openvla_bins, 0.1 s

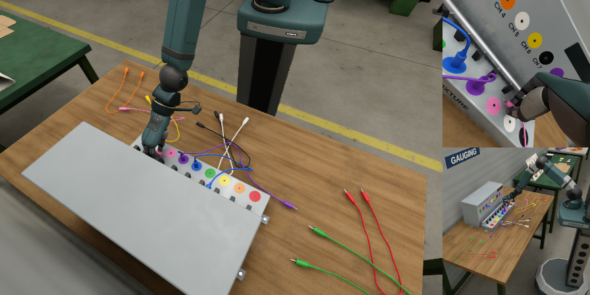R -201 13 670, -17 55 81, -46 69 -56, 1, tips 15 34 125, 16 58 126, 6 44 71. Camera 1447, -1 -55 -83

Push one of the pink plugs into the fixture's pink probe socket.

129 127 129 126 139 131 0 128 128 128 128 128 128 128 128 128
